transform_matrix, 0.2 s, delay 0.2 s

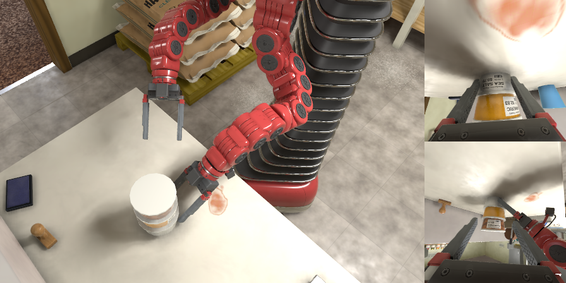R 408 481 140, -2 84 -55, -100 -2 0, 80. L 363 633 29, 60 41 -69, -56 83 0, 70. Camera 246 1049 936, 3 -57 -82, -100 -6 1
right matrix: 0.009 -1.000 -0.016 0.408 -0.549 -0.018 0.836 0.481 -0.836 0.001 -0.549 0.140; gripper: 0.080
left matrix: -0.565 -0.565 0.602 0.363 -0.389 0.825 0.410 0.633 -0.728 -0.002 -0.685 0.029; gripper: 0.070

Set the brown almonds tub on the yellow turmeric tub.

right matrix: 0.009 -1.000 -0.016 0.408 -0.549 -0.019 0.835 0.481 -0.836 0.002 -0.549 0.140
left matrix: -0.551 -0.585 0.595 0.401 -0.395 0.811 0.432 0.667 -0.735 0.003 -0.678 0.030
